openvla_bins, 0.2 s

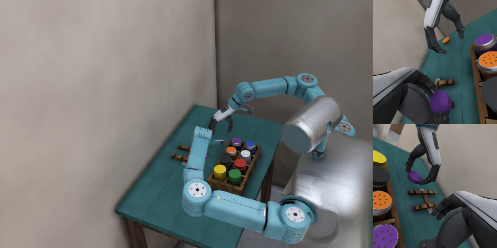R 164 33 1625, 3 79 61, -99 12 -10, 56, tips 15 11 124, 21 82 126, 4 82 125. L 66 135 1534, 8 78 62, 22 59 -77, 44, tips 15 -17 124, 21 -76 125, 4 -76 125. Base. Camera 2004, -8 -78 -62

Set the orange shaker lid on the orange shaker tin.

128 109 161 129 137 133 149 128 128 128 128 128 128 128 128 128 159 109 135 128 128 128 79 128 128 128 128 128 128 128 128 128 128 128 128
